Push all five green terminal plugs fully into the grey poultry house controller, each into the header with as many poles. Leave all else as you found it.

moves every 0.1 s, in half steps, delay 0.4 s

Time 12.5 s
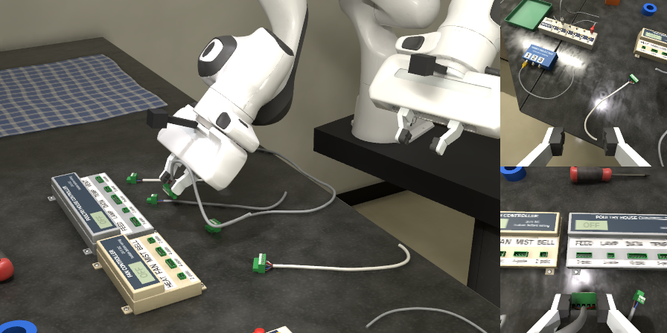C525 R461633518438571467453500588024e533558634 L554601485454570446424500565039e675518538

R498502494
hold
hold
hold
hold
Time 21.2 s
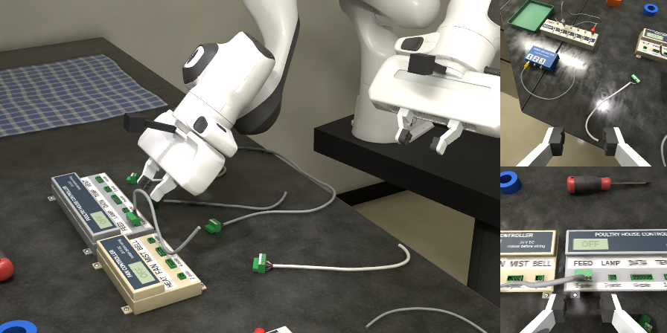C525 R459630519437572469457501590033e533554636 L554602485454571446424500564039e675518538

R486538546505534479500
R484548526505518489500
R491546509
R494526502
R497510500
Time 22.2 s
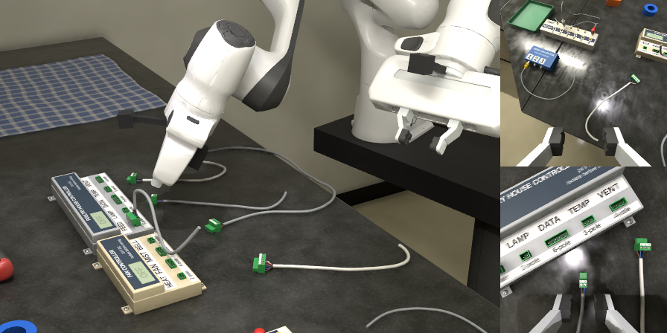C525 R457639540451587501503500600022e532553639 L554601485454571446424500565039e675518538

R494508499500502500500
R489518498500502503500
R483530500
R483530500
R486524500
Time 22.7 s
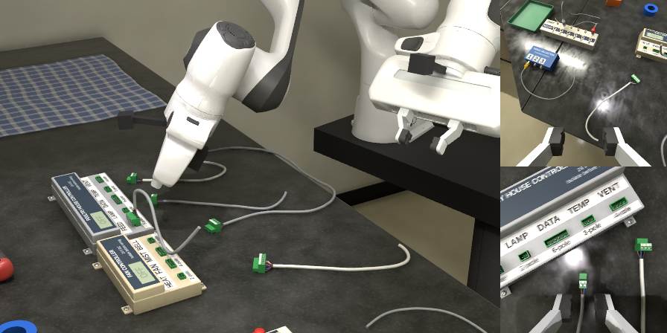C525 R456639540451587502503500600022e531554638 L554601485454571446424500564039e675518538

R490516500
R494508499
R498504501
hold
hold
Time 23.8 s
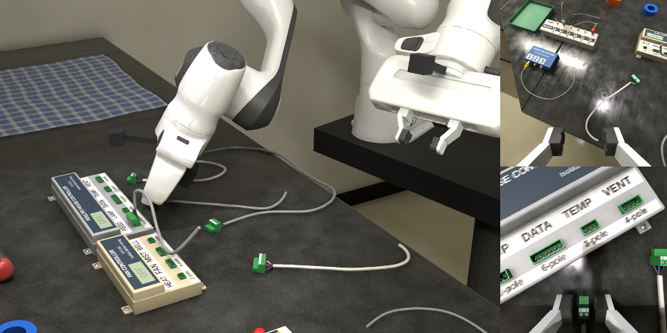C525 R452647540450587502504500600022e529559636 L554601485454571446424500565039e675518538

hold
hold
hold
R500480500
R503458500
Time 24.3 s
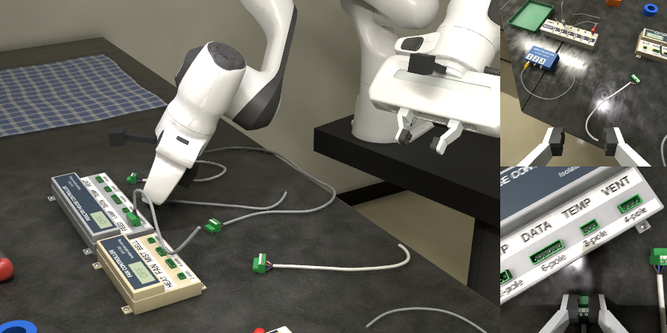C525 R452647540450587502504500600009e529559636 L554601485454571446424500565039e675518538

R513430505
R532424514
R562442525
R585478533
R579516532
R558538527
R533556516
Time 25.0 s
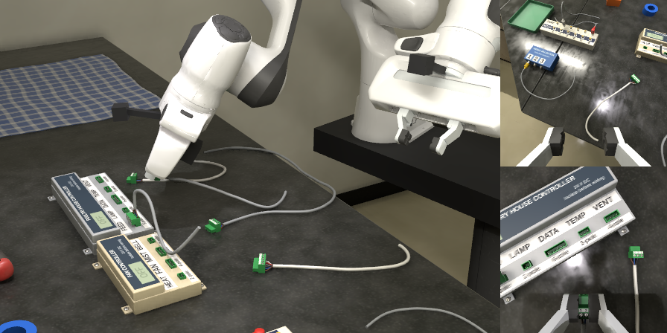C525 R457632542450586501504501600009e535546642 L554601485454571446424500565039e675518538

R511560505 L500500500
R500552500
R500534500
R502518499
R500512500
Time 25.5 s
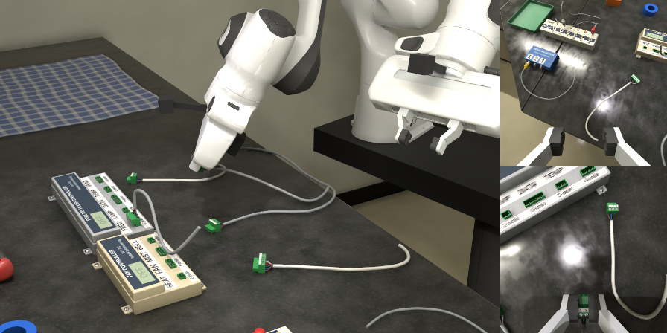C525 R473639549450587502504500600009e539542643 L554601485454571446424500565039e675518538

R498506501
R500500500
hold
hold
R500500500500500500513
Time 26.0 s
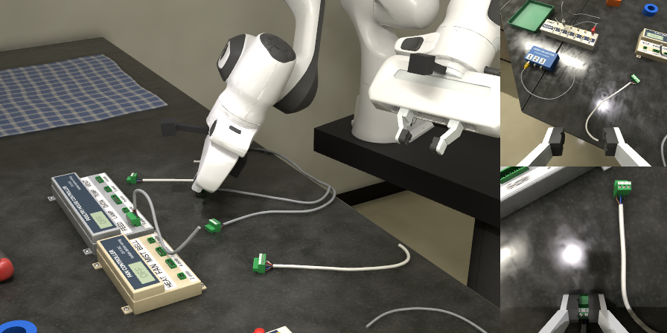C525 R473647549450587502505500600009e538544642 L554601485454571446424500564039e675518538

hold
hold
hold
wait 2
R504494499
R512482499
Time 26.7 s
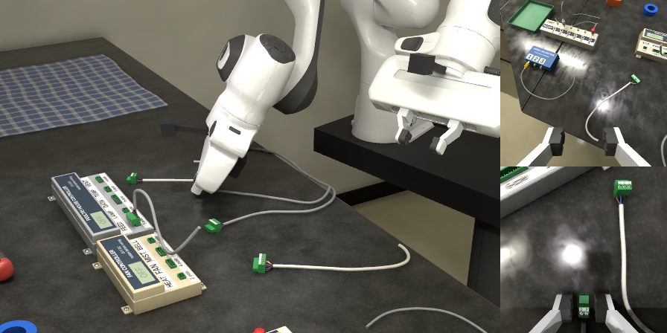C525 R473647549450587502504500600022e538544642 L554601485454571446424500565039e675518538

R520462503500498500500
R525444512501498502500
R514436534501496504500 L493502507500504500483
R495440562499492506500 L479508519502508499500
R476448588499490508500 L458516537502514496500
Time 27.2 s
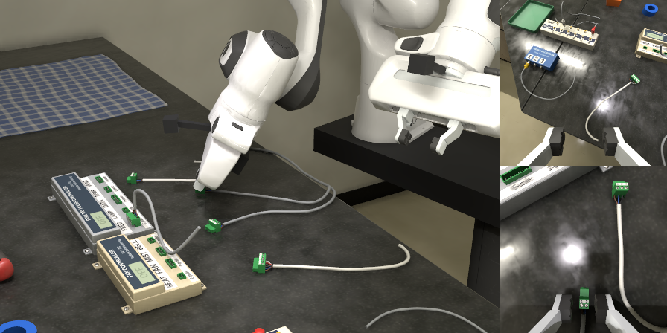C525 R475642549450587502504500600022e540541643 L554602485454571446424500565039e675518538

R469452595500490510500 L436524555501522494500e467518457
R469452595500490510500 L426528565501526494500
R466454597499490508500 L421530568504528495500
R468454596499488508500 L420530571504528495500
R468454596501488509500 L419530569504528495500
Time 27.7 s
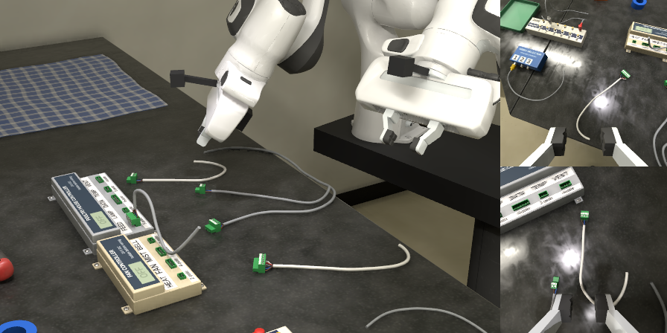C525 R474626567443582497496501600022e549527658 L545605492451573452431501573021e671520531

R468454596501490509500 L419528572502530496500
R468452596500490510500 L422528570502528496500
R468454596500490510500 L420530571502528496500
R468454596500490510500 L420530571502528496500
R473462580499490508500 L420530571504528495500
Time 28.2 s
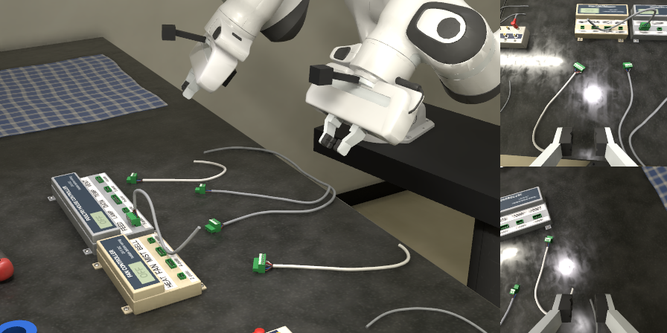C525 R465613593437577489484501599022e560519673 L523613511445577468453503588022e656532518

R480474558499494506500 L420528571505528497500e434578490
R489486532 L420528571503528498500e436582499
R494494512500500500500 L421530568502528496500
L424530569502526496500
R498502501 L428536561503524498500
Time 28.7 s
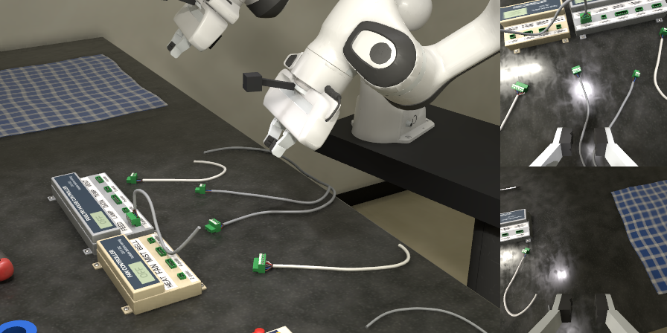C525 R458602615432571482475500597022e569516682 L501621531443581486479502598022e638551513

L442546546502518499500
L460552526500510500500
L476546512
L488534501
R500500500 L493518500
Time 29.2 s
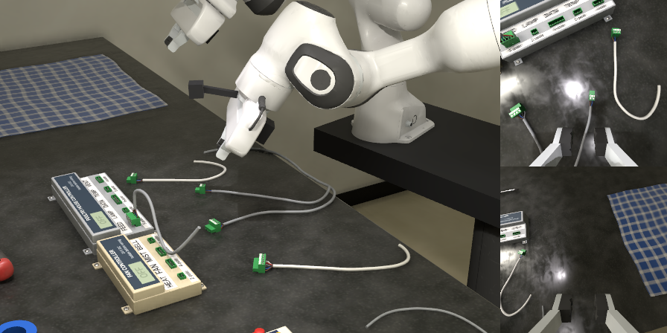C525 R457601617432571482475501597022e569516683 L481631547446584501503500600022e622574521

L497508500
hold
hold
L499498498
L496502498500502500500
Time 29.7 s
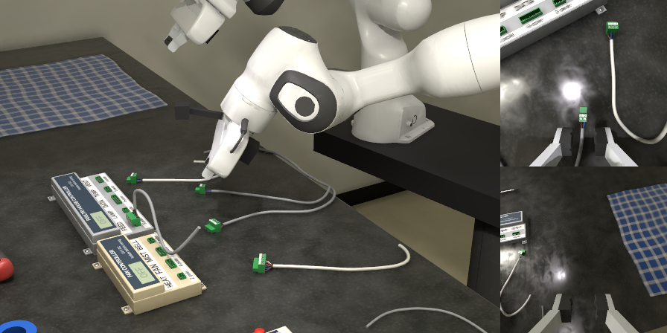C525 R457601617432571482475500597022e569516683 L478640549446584502504500600022e618582525

L491512501502506499500
L485522503500506497500
L481528504499504498500
L482526503500504500500
L488522501
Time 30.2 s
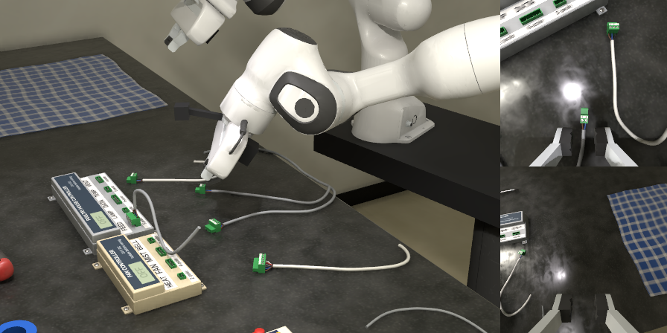C525 R457601617432571482475500597022e569516683 L477641549446584504506500600022e618583526

L492512499
R500500500
hold
hold
hold
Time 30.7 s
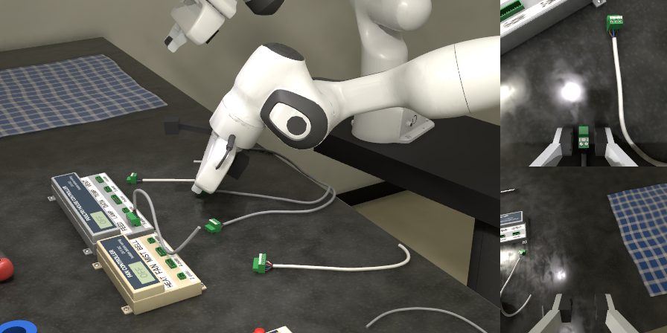C525 R457601617432571482475500597022e569516683 L473647550447585506510499600022e615592532

L500500500500500500479
hold
hold
hold
hold
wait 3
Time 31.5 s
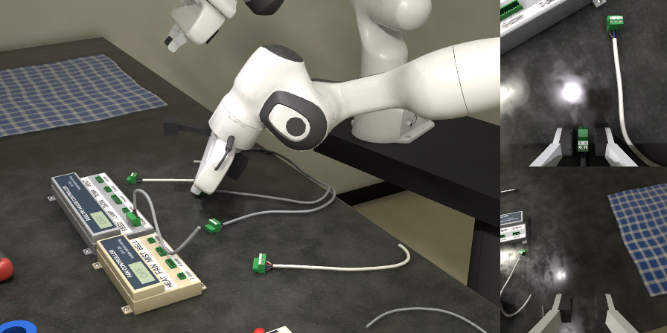C525 R457601617432571482475500597022e569516683 L473647549447585505509500600011e615592532

R511500485503494505500 L504482499
R526498464506486508500 L512460499500498500500
R544496437508478514500 L524432488506496498500
R556496419511472519500 L536420482514494492500
R565496408512468521500 L550426463527488486500e538440429
R565496408512468521500 L560442450541482481500
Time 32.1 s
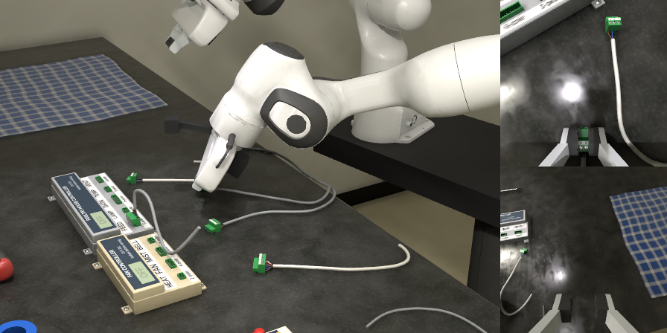C525 R460601613430569480470497595022e570515683 L474642549446584504508500600009e616588529

R565498405514466520500 L562454439547480479500
R566496407514466520500 L561458440547480477500
R566494409512468521500 L561460445547478477500
R565496408512468521500 L562460442548478478500
R565496408512468521500 L561460440548478478500
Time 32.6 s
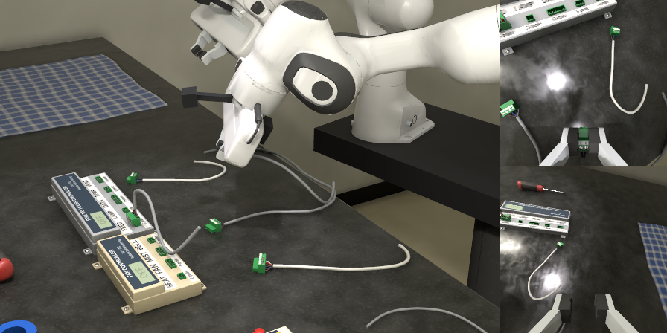C525 R477600588426558466446479581022e571516679 L488625539455587521493473596009e627573510

R566496409512468521500 L561460440548480478500
R567496408509466520500 L562460442548480478500
R566496407509466520500 L561460440548478478500e558514447
R563496409512468521500 L559458441548478478500
R567496408512468521500 L559458438548480478500
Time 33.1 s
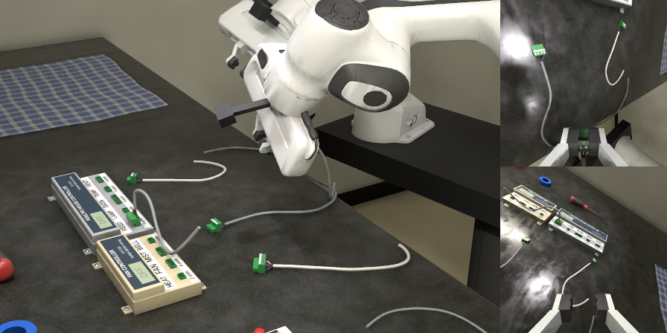C525 R495599563428548449431457557022e570517673 L505614523464579550465439571009e642570493

R567496408512466521500 L559458438547480479500
R565498408511468519500 L556460444545480480500
R561496413509472516500 L543468457534484486500
R554494418506478513500e472522461 L526480472523490491500
R544490427504486509500 L512490486512496496500
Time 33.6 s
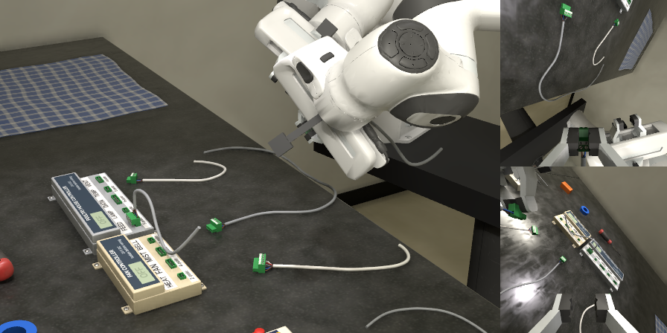C525 R514598537438541433428437528022e565520663 L521603507464559572440426530009e659572480

R534490434502492506500
R532488438
R526490443
R519492455499498498500
R512494472
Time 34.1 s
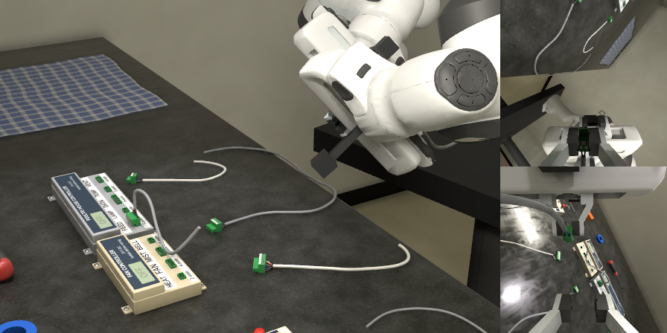C525 R528596515446539426432427511022e559526652 L528598500462547579432427511009e667574476

R504496488
hold
L500500500502500499500
hold
hold
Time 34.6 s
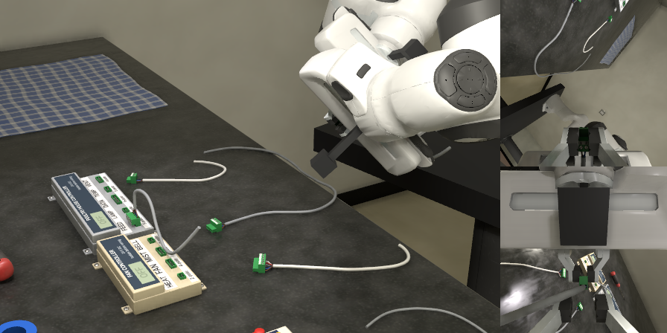C525 R533594505447539425432427510022e557530646 L528598500462547579432427511009e666574477

hold
hold
R498502494
R496504488
R492506486
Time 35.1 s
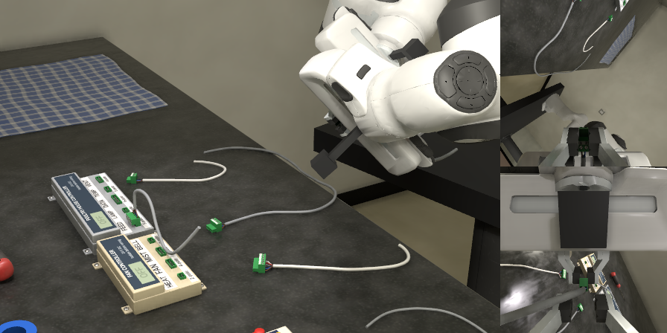C525 R533594505447539425432428510022e557530646 L528598500462547580432427510009e666574477

R491504484500502500500
R492506486
R496504491
R496502498
hold
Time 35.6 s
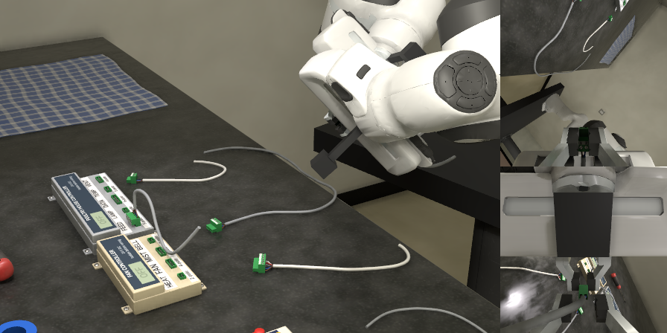C525 R532595502447539425432428510022e556533643 L528598500462547580432427510009e666574477

hold
R500500500500500500478
hold
hold
hold
hold
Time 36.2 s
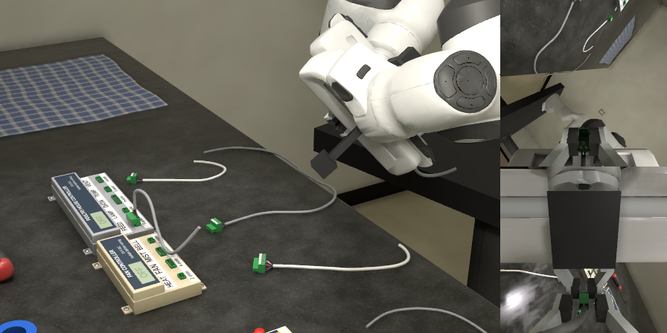C525 R531596501446539425432428511022e555534642 L528598500462547580432427510009e666574477

hold
hold
hold
L500500500500500500514
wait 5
L501496492
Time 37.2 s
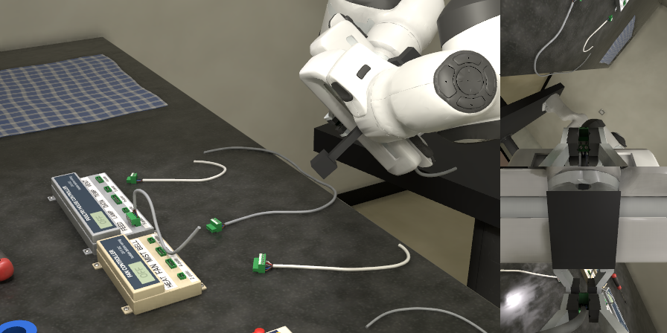C525 R531596501446539425432428510009e555534642 L528598500462547580432427510024e666574477

L504492478
R492496506 L511490460491502501500
R477490516 L520494445480506502500
R450492530497504495500 L525498446463510504500
R424506541494514487500 L528512460451512503500
R409526547492526479500 L529516475443514503500
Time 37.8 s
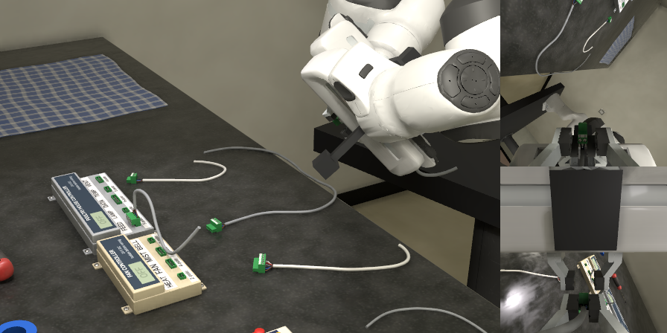C525 R530596501446539425432427511009e555533643 L529597495462549579432428513023e667573477

R407542541489536471500 L528520478442516504500
R409556537486540466500 L528520473442516504500
R407558539484542467500 L529520475442516504500
R406556540486542466500e458522500 L527516476442514504500e529450521
R409554537486540466500 L527516476442514504500
